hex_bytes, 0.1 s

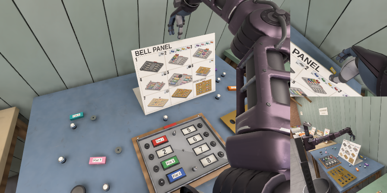R 131 273 593, 5 99 -13, -38 14 92, 45, tips 13 11 105, 20 68 105, 5 68 105, -8 34 55, -18 33 50. Base. Camera 562, 0 76 65, 100 0 0

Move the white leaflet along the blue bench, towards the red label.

7ED7DF838800800800724800800800800800800800800800800800800800800800800800800
